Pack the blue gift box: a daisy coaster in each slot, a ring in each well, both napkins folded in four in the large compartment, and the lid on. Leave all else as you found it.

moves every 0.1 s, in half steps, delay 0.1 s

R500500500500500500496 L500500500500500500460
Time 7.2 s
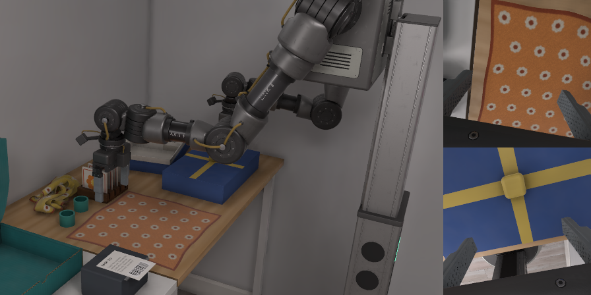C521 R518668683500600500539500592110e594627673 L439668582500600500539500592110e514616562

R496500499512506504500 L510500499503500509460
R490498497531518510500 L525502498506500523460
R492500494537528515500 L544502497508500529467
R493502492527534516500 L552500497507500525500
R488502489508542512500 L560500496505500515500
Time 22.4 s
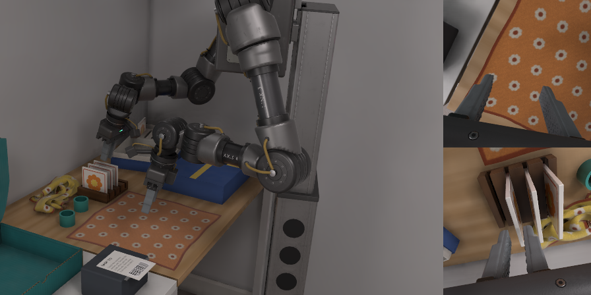C521 R420672650474596511461501408018e488618691 L464671572476597503511500599060e545619531

R500500500
hold
hold
R498510501
R498522501
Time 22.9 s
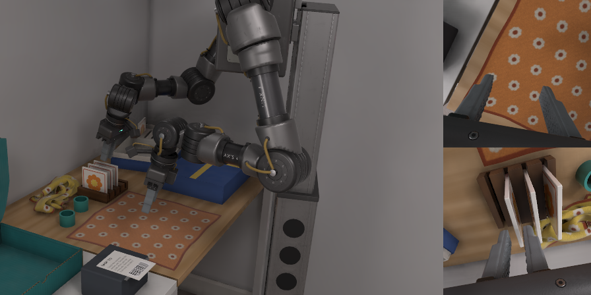C521 R420672650474596511461500408018e488618691 L465670572476597503511500599060e545619531

R499532503
R500536500
R501536502
R500534500497498499482
R501522502
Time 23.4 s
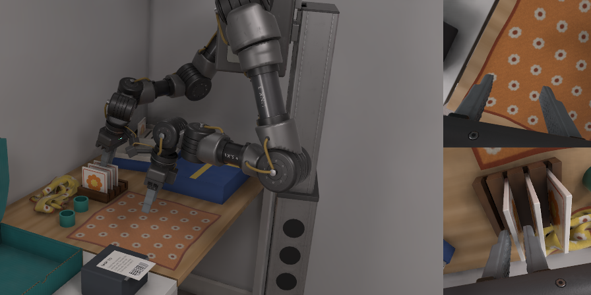C521 R420680650474596511461500408018e484616696 L465670572476597503511500599060e545619531

R501508502500500500500
hold
hold
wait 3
R499496498
R501472497
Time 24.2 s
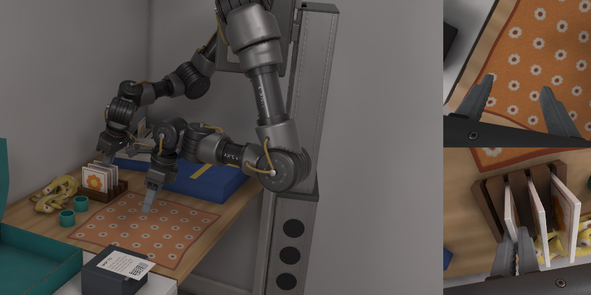C521 R420683651475596511461500408005e483615697 L465670572476597503511500599060e545619531

R501448497
R501434502
R500438513
R507456550500502500500
R513478586500506500500
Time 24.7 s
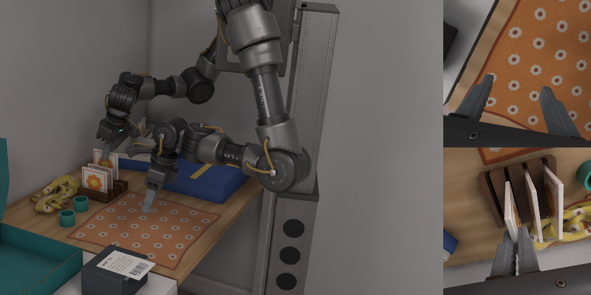C521 R420671651475596510462500408005e488618690 L465670572476597503511500599060e545619531

R517492609502526499500
R516498613502546499500
R518500612502554499500
R519500614500556500500
R518498612500554500500
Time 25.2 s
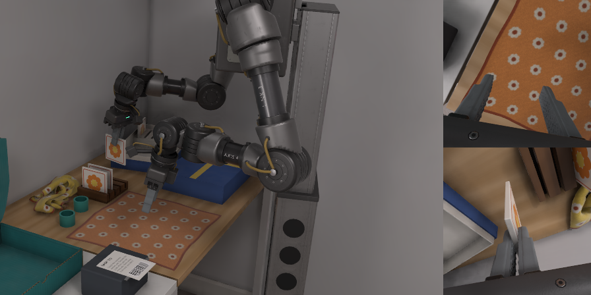C521 R424668676479596516439500421005e500623692 L465670572476597503511500599060e545619531

R519498614503554501500
R520500612503554501500
R519500614502554499500
R520500612500554500500
R519498610500554500500
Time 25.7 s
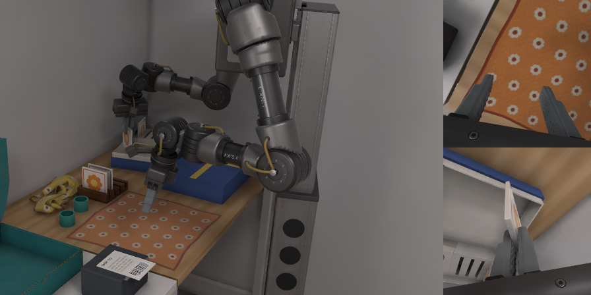C521 R429668705488596524409500458005e506624699 L465670572476597503511500599060e545619531

R519498610502554499500
R519498610502554499500
R520500612502552499500
R519498608500546500500
R517498609501530502500
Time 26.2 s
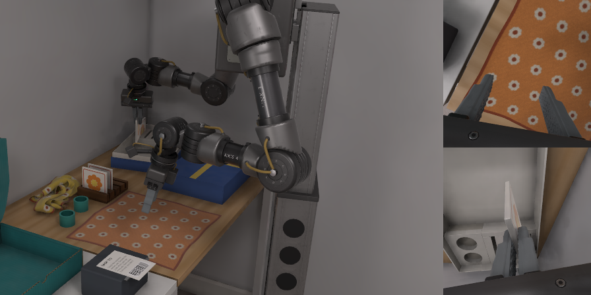C521 R435668733501596527400500504005e506623708 L465670572476597503511500599060e545619531

R518498606
R519498603
R517498596
R511498566
R504498530
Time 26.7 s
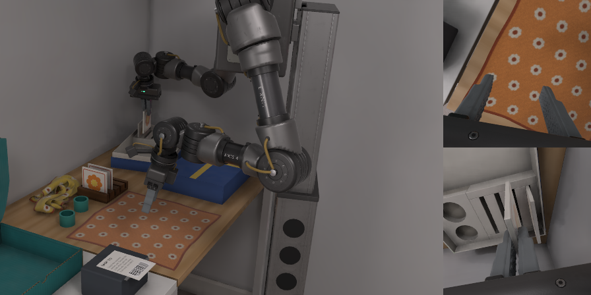C521 R439668760504596527402500518005e506619720 L465670572476597503511500599060e545619531

hold
hold
hold
hold
hold
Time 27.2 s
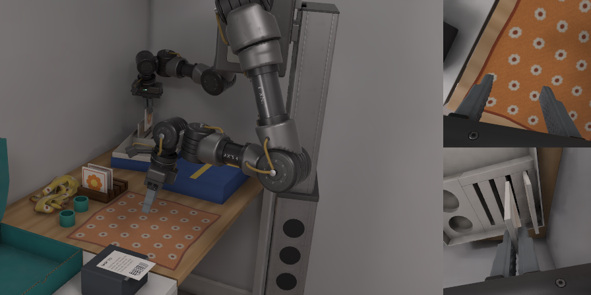C521 R440668764504596527402499517005e506619722 L465670572476597503511500599060e545619531

R500520500499500498500
R498540501501500497500
R500542500
R500528500
R500514500
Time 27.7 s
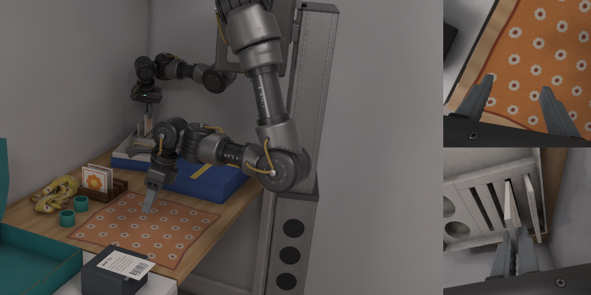C521 R440674764506596528402501517005e507617726 L465670572476597503511500599060e545619531

R500504500
hold
hold
hold
R500528500
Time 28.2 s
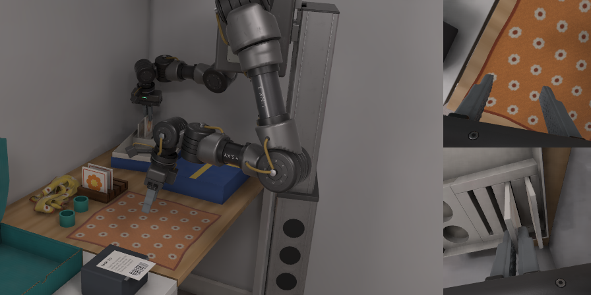C521 R440676764505596527402500517005e507617727 L465670572476597503511500599060e545619531

R500552500500500500514
R500544500500500500511
R500516500
hold
R501496497
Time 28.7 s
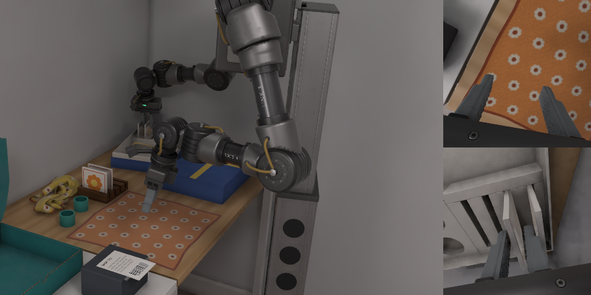C521 R440683764506596527402501517016e507615730 L465670572476597503511500599060e545619531

R499476498
R499454498
R499444498
R499446490500498500505
R492462454501486502500
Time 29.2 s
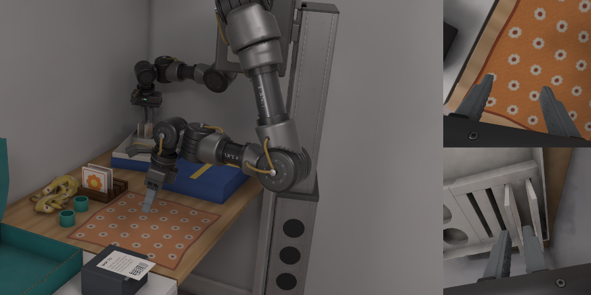C521 R440676764505596527402500517016e507617727 L465670572476597503511500599060e545619531

R486482418499474504500
R483496398499466503500
R482500394497466499497
R479502393494466496500
R479504393494464496500
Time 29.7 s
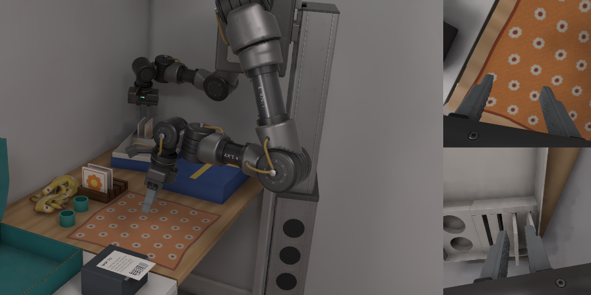C521 R436671745498596527400499496021e508622715 L465670572476597503511500599060e545619531

R479502393497464497500
R481502392497466499500
R482502394497466499500
R482502394497466499500
R481502392498466501500
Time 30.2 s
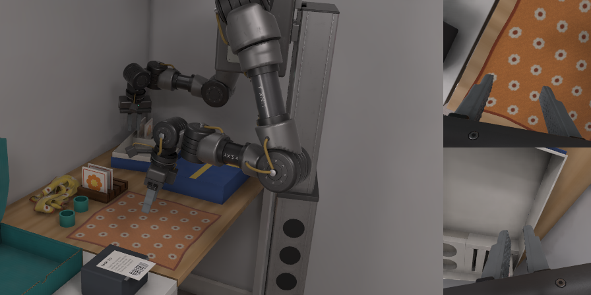C521 R431671717492597522406500466018e506624703 L465670572476597503511500599060e545619531

R481502392498466501500
R480502395498466501500
R480500395498466501500
R480500395499466503500
R481502392501464502500
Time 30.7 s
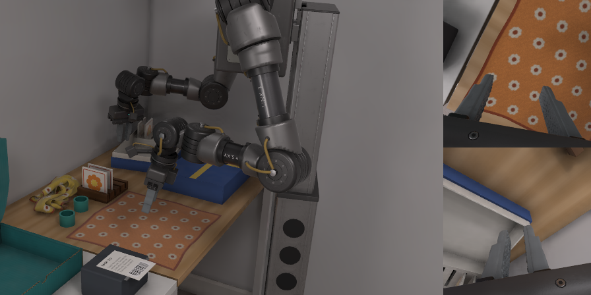C521 R426672690486597518421500439018e502624696 L465670572476597503511500599060e545619531

R482502394501464502500
R482500394501466504500
R480500395501466504500
R479500393501466504500
R480500395501466502500
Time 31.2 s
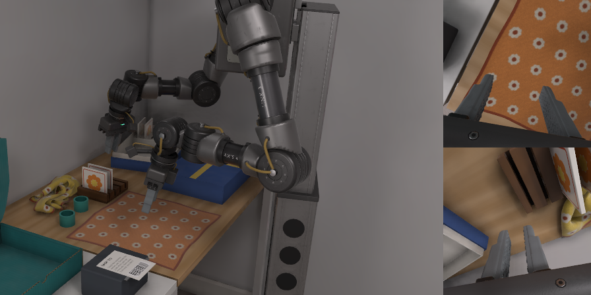C521 R421672663478596515443500418018e492620693 L465670572476597503511500599060e545619531

R483500404503470501500
R489500438502480499500
R496500472500490500500
R500500494
hold
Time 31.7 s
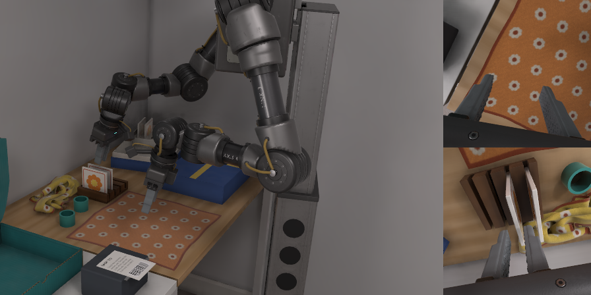C521 R417672644475596512461501408018e482615688 L464671572476597503511500599060e545619531

hold
hold
hold
R500510500
R500522500497500499500
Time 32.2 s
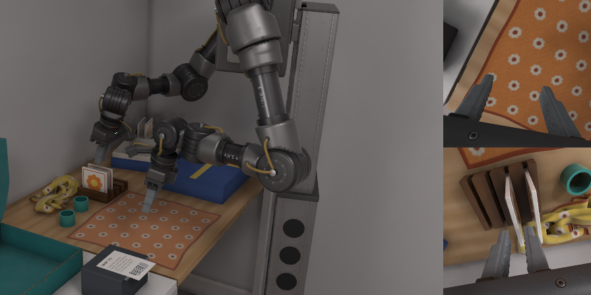C521 R417672644474596511462501408018e482615688 L465670572476597503511500599060e545619531

R499532503
R498534501
R498536501
R500534500500500500482
R500520500
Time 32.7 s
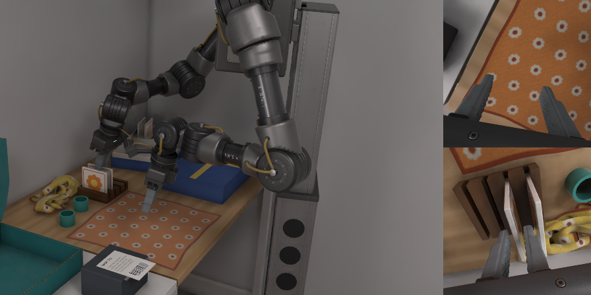C521 R417680644475596510462500408018e479613691 L465670572476597503511500599060e545619531

hold
hold
hold
hold
R500496500
R501474497
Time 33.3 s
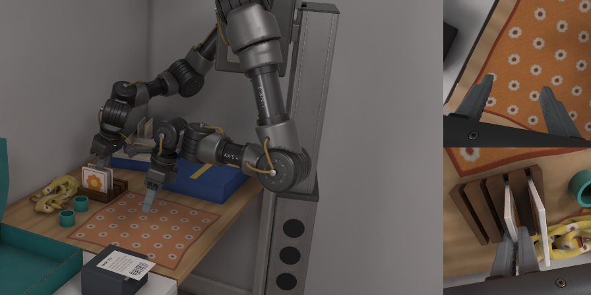C521 R417682644475596510462500408005e478612691 L465670572476597503511500599060e545619531

R502448499
R501434502
R503438514500504500500
R510456552500520500500
R520478593502538499500
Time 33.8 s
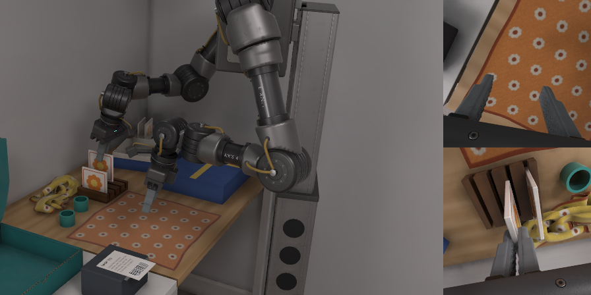C521 R418670645475596510460499408005e483615687 L465670572476597503511500599060e545619531

R526494616502548499500
R530498621502550499500
R530500621502550499500
R529500619503548501500
R527500620503548501500
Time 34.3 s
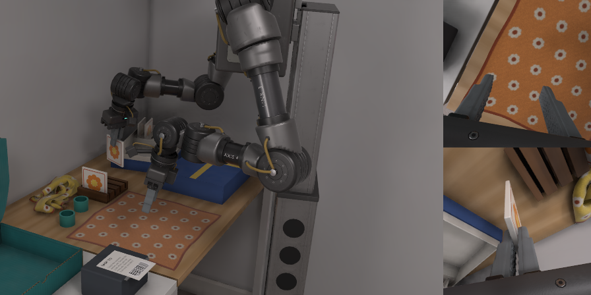C521 R424668674482596519427500432005e497622689 L465670572476597503511500599060e545619531

R529500619502548499500
R529500619500548500500
R528500617500548500500
R528498617502548499500
R528498617502548499500
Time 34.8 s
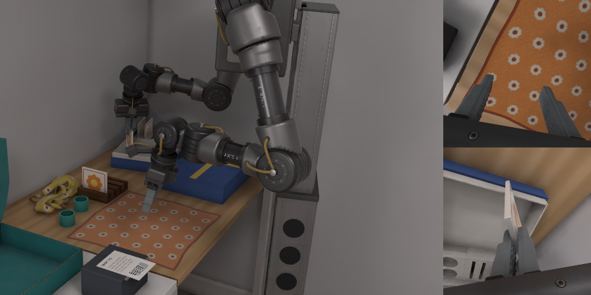C521 R432668704491596525405500468005e507625696 L465670572476597503511500599060e545619531

R528500615502546499500
R530500615500546500500
R530500615500548500500
R529498613502544499500
R527498613502528499500
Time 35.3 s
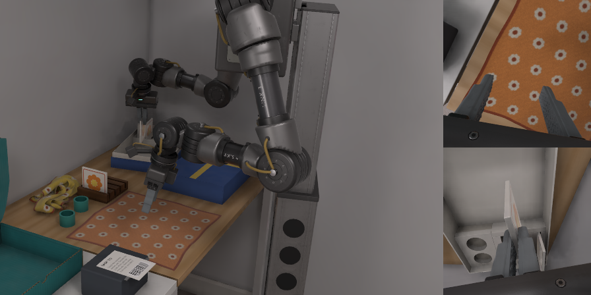C521 R439668733503596526400500509005e509624704 L465670572476597503511500599060e545619531

R526498612
R526498612501502502500
R524498604
R517498566
R508498529
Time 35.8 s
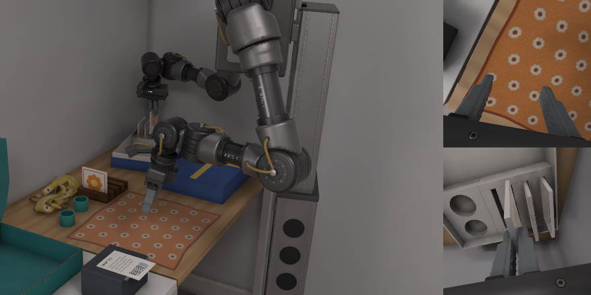C521 R446668761504596526402500518005e510622716 L465670572476597503511500599060e545619531

R502498506
hold
hold
hold
hold
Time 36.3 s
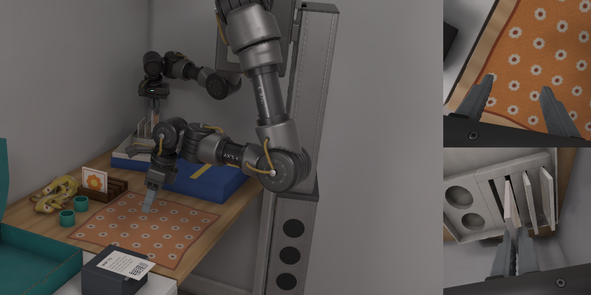C521 R446668762504596527402500518005e511621718 L465670572476597503511500599060e545619531

R500520500
R500540500502500499500
R501542502
R501528502
R500514500
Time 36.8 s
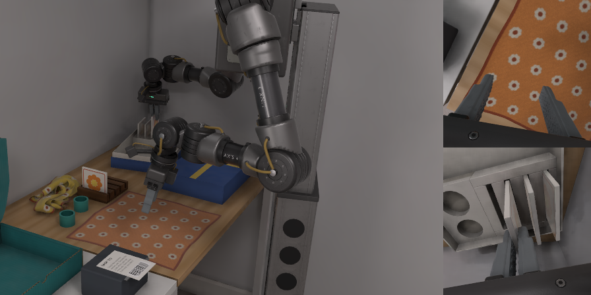C521 R446675763505596528402500518005e513620723 L465670572476597503511500599060e545619531

hold
hold
hold
hold
R500528500
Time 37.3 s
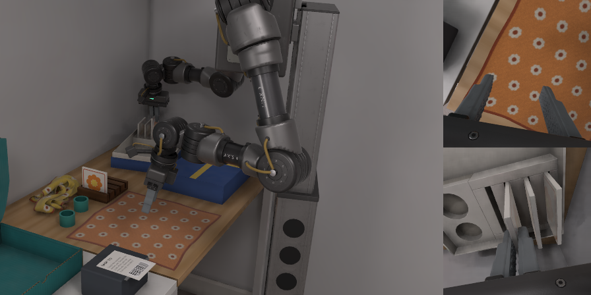C521 R446676763505596527402500518005e513620724 L465670572476597503511500599060e545619531

R500554500499500498514
R503544501500500500511
R500516500
hold
R501496497
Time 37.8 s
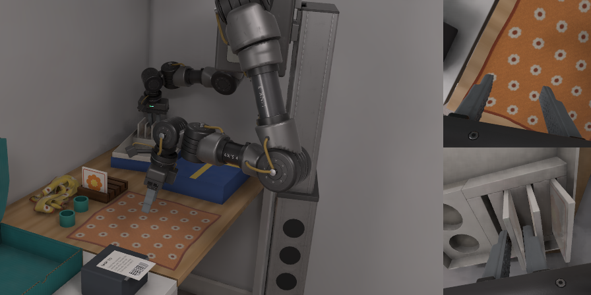C521 R446683763505596527402500518017e514618728 L464670572476597503511500599060e545619531

R500476500
R498454501
R497442497
R498446488499498498505
R489462451497486499500
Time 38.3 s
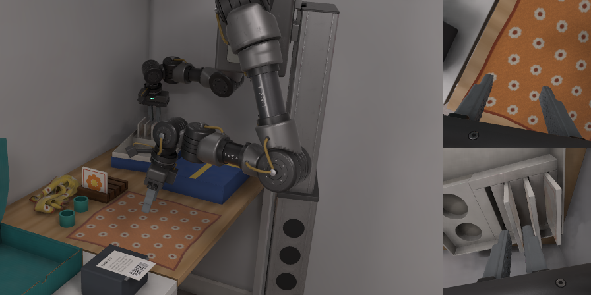C521 R446674762504596527402500517016e513620724 L465670572476597503511500599060e545619531

R480482414497474497500
R473496393497466497500
R472502389496464499497
R473502387496466499500
R473502387496466499500
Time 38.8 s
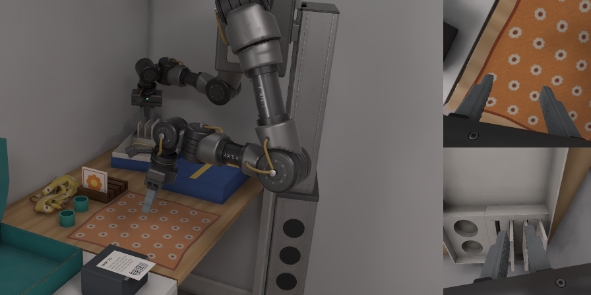C521 R441671740499597525400501493021e511624710 L465670572476597503511500599060e545619531

R471502387496466499500
R472502389497466499500
R472502389498466501500
R474502388498466501500
R474502388498466501500
